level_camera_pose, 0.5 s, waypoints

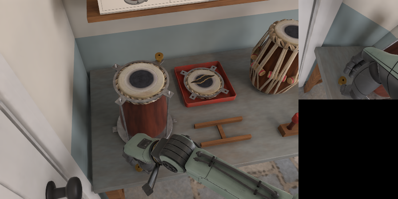R -53 739 303, 0 100 0, -74 0 67, 31, tips 20 31 148, 31 81 150, 8 81 150, -14 48 79. Base. Camera 795, -2 79 61, 100 3 0
R487685326500600500426500567031t500500500i500500500m500500500r500500500 B500500500

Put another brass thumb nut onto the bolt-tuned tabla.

R485690327500600500426500568031t500499500i500500499m500501499
